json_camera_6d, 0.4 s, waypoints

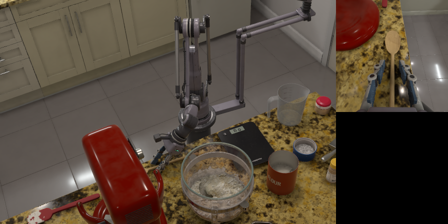R -44 210 1810, -54 74 41, -34 -64 69, 38. Camera 2345, -9 -71 -70
{"arm": {"position": [-0.044, 0.210, 1.810], "rotation": [-0.770, -0.232, -0.594, -0.342, -0.637, 0.691], "gripper": 0.038}}

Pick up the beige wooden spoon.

{"arm": {"position": [-0.044, 0.210, 1.810], "rotation": [-0.771, -0.232, -0.592, -0.341, -0.635, 0.693], "gripper": 0.000}}
